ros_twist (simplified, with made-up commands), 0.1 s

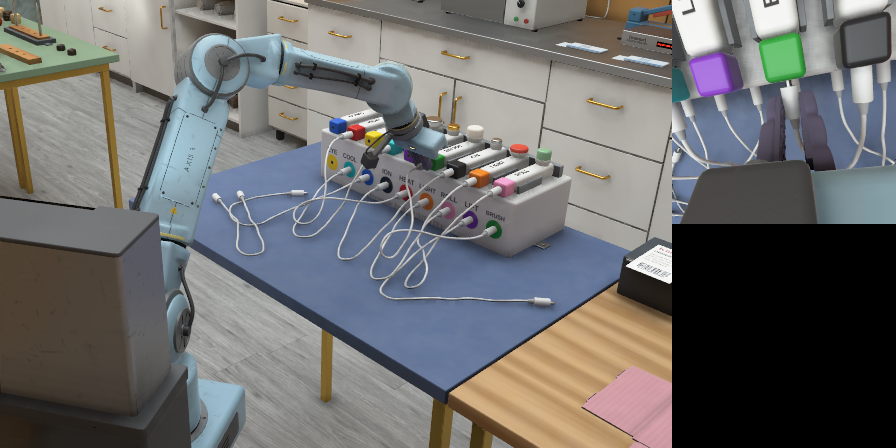R 614 -317 139, 44 -29 -85, -55 -84 0, 12. Camera -834 -489 706, 88 20 -44, 24 -97 2

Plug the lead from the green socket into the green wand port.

twist: {linear: {x: 0.022, y: -0.013, z: -0.002}, angular: {x: 0.00, y: 0.00, z: 0.00}}
gripper: {position: 0.000}
